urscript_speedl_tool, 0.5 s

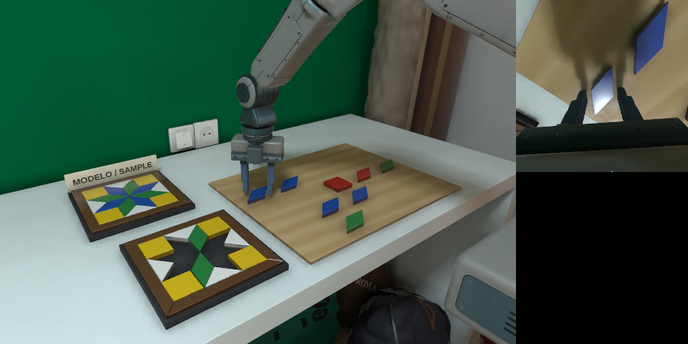R 0 385 745, 0 100 0, 98 -1 -18, 45. Base. Camera 418, 0 42 91, 100 0 0

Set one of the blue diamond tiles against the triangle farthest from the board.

speedl(in_tool([0.001, 0.001, 0.012, -0.01, 0.00, 0.00]), a=5)
rq_move(168)
set_base([0.000, 0.000, 0.000])
